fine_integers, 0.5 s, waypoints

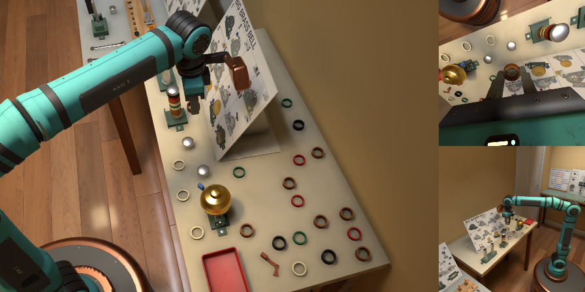R 604 74 183, 0 -1 -100, 41 91 -1, 33. Camera 266 -535 959, 33 48 -81, 82 -57 0
60397,7441,18280,-6561,-30718,140,3299

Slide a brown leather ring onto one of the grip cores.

66211,29251,18218,-6566,-30707,-9,2333
